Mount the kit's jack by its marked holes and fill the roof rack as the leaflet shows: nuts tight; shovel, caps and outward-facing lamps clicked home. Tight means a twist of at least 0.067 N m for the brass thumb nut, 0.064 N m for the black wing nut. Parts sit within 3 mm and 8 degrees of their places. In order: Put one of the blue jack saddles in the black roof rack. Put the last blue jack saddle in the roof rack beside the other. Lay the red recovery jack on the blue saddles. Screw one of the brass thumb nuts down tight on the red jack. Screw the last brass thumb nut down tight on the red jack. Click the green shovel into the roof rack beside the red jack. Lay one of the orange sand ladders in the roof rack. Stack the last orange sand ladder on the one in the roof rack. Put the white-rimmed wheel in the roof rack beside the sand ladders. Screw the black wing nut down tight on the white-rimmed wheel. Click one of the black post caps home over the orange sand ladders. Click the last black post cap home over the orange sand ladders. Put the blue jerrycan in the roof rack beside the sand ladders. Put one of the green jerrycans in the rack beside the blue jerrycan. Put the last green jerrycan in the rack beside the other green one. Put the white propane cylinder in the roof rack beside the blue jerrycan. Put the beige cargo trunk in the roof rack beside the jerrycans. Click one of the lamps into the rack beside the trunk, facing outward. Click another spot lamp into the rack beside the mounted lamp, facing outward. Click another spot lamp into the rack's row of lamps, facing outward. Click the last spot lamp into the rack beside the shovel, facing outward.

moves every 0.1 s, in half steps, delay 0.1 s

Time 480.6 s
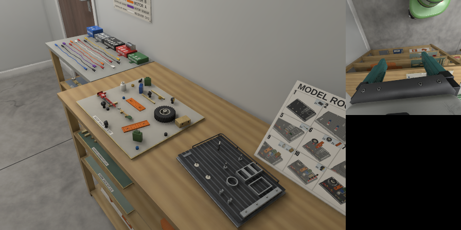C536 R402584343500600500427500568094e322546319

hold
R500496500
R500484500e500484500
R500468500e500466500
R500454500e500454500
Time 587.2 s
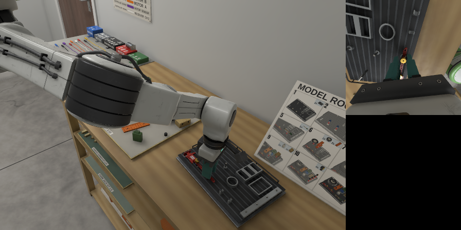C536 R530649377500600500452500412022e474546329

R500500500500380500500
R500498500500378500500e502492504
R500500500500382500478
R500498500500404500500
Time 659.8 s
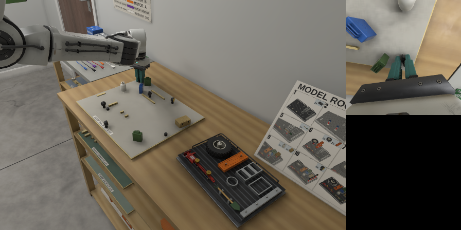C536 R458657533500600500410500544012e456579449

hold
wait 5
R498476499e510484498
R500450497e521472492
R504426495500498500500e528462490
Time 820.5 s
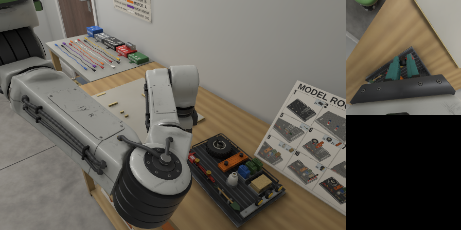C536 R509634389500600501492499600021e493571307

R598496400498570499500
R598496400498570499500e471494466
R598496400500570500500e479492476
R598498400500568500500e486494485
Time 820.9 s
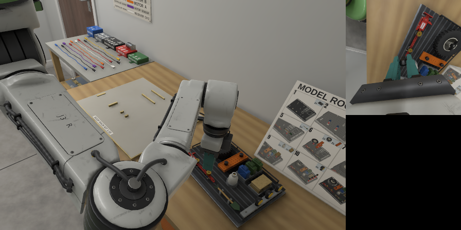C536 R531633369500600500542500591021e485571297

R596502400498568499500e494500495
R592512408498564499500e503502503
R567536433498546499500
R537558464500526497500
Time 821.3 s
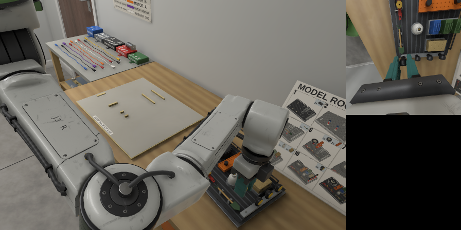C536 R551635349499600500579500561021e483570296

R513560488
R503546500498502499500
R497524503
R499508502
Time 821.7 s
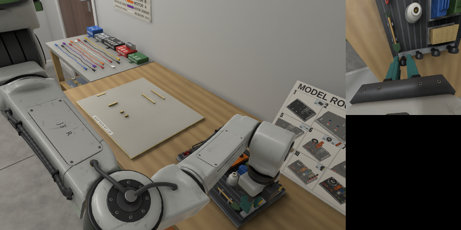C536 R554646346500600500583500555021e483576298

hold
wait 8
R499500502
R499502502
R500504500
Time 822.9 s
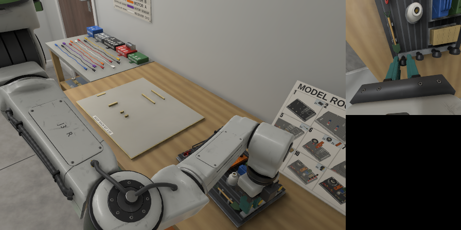C536 R554646346500600500583500555021e483577298

R500506500
R500506500
R500506500
R500506500
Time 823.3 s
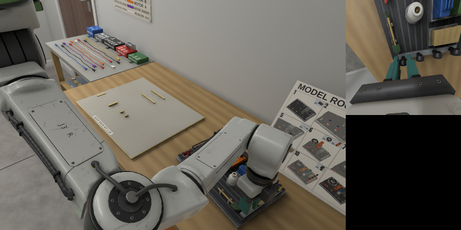C536 R554647346500600500583500555021e483578298

R499508502
R499510502
R499514502
R500512500
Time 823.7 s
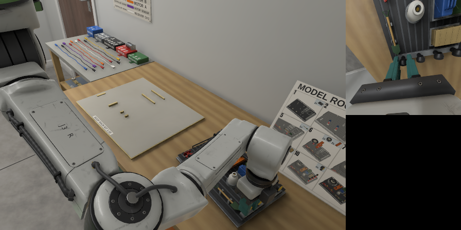C536 R554649346500600499583500555021e483579299

R499516502
R499518502
R499520502
Re500504503
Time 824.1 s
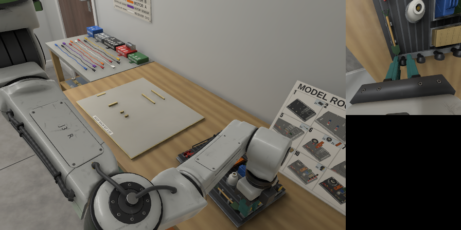C536 R554649346500600500583500555021e483579299

R500500500500500500500
hold
hold
hold
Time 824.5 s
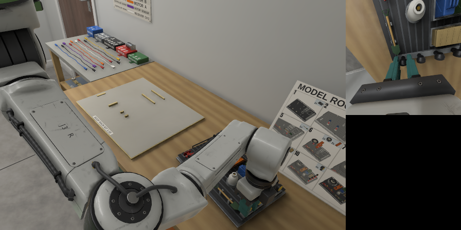C536 R554649346501600499583500555021e483578299

hold
hold
R500500503502500501510
R500500503502500501509
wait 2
R499500502
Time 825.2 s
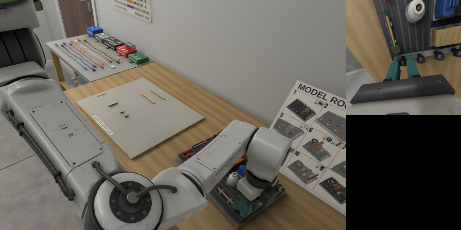C536 R554649346500600500583500556025e483578299

hold
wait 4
R500500497
hold
hold
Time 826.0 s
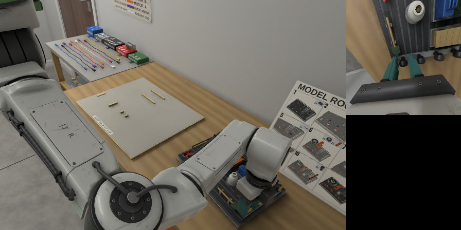C536 R554649346500600500583500556030e483579299

R500496500
R500478500
R499456502500500500540
R499434507500500500540
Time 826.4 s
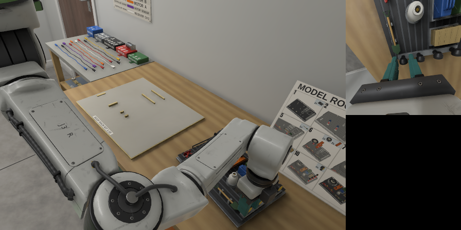C536 R554646346500600500583500555030e483578299

R498422520500500500540
R495422549500500500540
R491432574500500500540e531468519
R487442590500500500540e539474532
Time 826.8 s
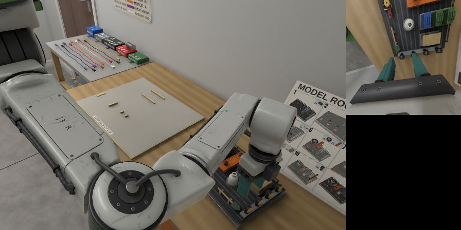C536 R553631353500600500583500555051e485572298

R488448596500500500538e541478538
R487450600e543480545
R487450600e544474550
R486452597
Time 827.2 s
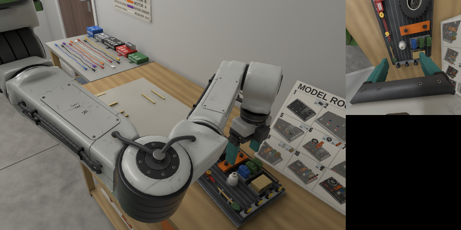C536 R549620374501600500583500555087e493567306

R488452593
R489460579
R492472557
R496486531
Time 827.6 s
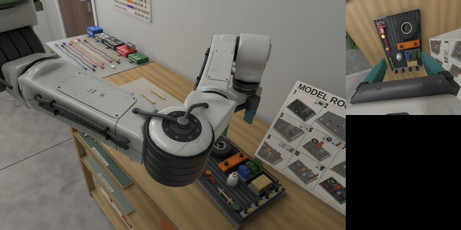C536 R547611391500600500583500555094e501562317

hold
hold
hold
hold
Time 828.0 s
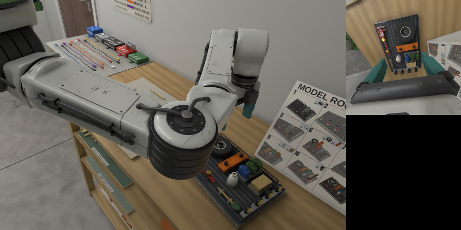C536 R546610394500600500583500555094e503561320

hold
hold
hold
hold
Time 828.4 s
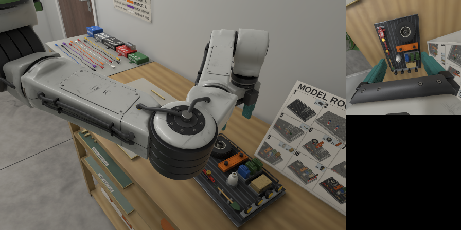C536 R546610394500600500583500555094e503561320

R500498500
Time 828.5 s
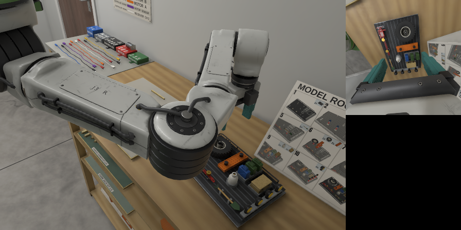C536 R546610394500600500583500555094e503561320

done
